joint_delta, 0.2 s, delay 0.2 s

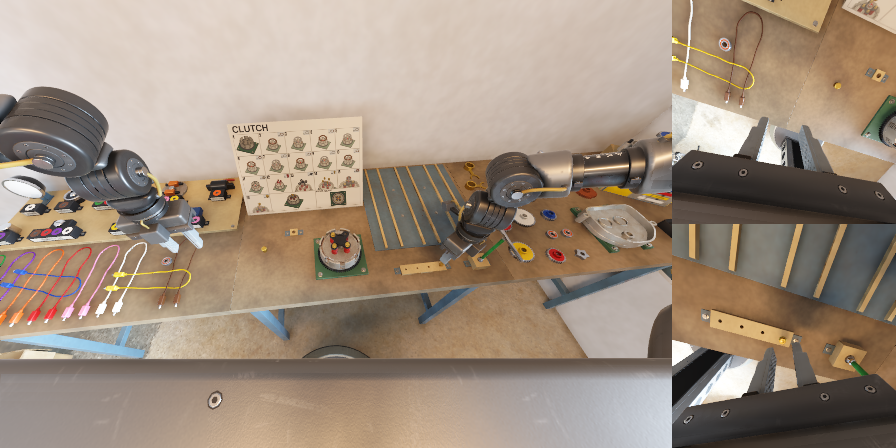R joints 98 46 -125 120 -62 -9 -55, 421 -324 64, 0 0 -100, 58 -81 0, 24. L joints 118 55 -120 135 -74 6 0, 385 344 194, 0 0 -100, 22 -98 0, 43. Torso joints 758. Base. Head 0 54. Camera 123 -1 640, 58 0 -81, 0 -100 0

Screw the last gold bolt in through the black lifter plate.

R496499499498502495498500 L500500500500500500499500 B500500500
